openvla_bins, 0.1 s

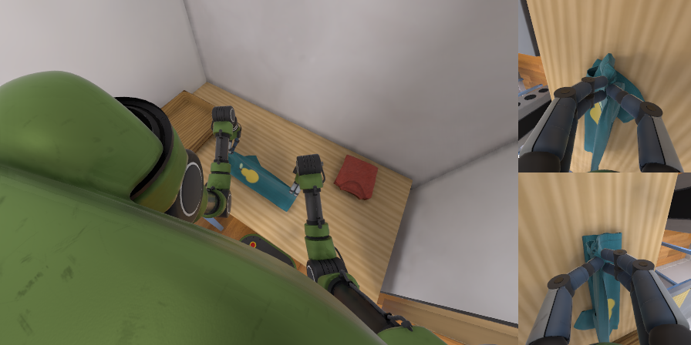R 163 87 802, -19 67 72, -52 55 -65, 0, tips 0 -10 145, 12 3 146, -12 3 147. L -144 -114 904, -18 68 71, 52 -55 65, 0, tips 0 11 145, 12 -4 146, -12 -4 146. Base. Camera 857, 0 -45 -89

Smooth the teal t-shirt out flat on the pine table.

130 127 133 126 127 128 0 128 128 128 128 128 128 128 128 128 130 127 133 126 127 129 0 128 128 128 128 128 128 128 128 128 128 128 128
